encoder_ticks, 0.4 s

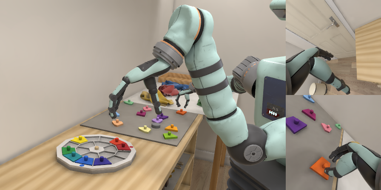R joints -44 52 61 51 108 -61 -19, -34 -834 55, 1 -1 -100, 60 -80 1, 26, tips 12 20 104, 20 59 105, 5 58 105. L joints 78 -10 10 88 53 -160 80, 575 52 327, 0 0 -100, -100 0 0, 81, tips 13 10 103, 18 -89 104, 3 -89 105. Torso joints 237. Base. Camera 773 586 504, -36 -90 -24, -93 35 8
1548,2643,2745,2626,3274,1349,1836,26,12,20,104,20,59,105,5,58,105,2935,1938,2163,3053,2650,225,2958,81,13,10,103,18,-89,104,3,-89,105,237,0,0,2048

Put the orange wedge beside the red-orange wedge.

1554,2642,2742,2618,3270,1353,1827,26,12,20,104,20,59,105,5,58,105,2935,1938,2163,3053,2650,224,2958,81,13,10,103,18,-89,104,3,-89,105,237,0,0,2048
